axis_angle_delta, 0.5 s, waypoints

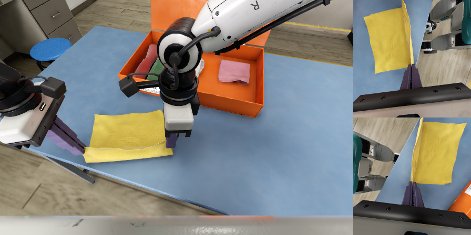R 338 15 71, -10 9 -99, 99 10 -9, 2. L 317 249 74, -7 -13 -99, -99 -9 9, 2. Base. Head 0 55. Camera 142 0 462, 57 0 -82, 0 -100 0

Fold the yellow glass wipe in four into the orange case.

right position: 3.9 0.9 0.0; rotation: -0.12 0.99 -0.01 6.6; gripper: 0.0
left position: 4.1 0.9 -0.1; rotation: -0.08 1.00 0.00 6.0; gripper: 0.0
base: 0.0 0.0 0.0
